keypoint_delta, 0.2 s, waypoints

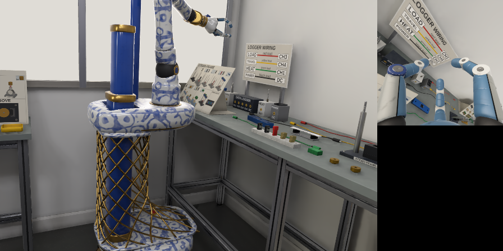R 215 -120 1854, 90 27 34, 42 -42 -80, 52, tips 0 -34 147, 30 17 147, -30 17 147. Base. Camera 1190, 2 23 97, 100 -7 0

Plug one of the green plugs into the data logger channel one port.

R501500500t500499500i500500500m500500500 B500525505
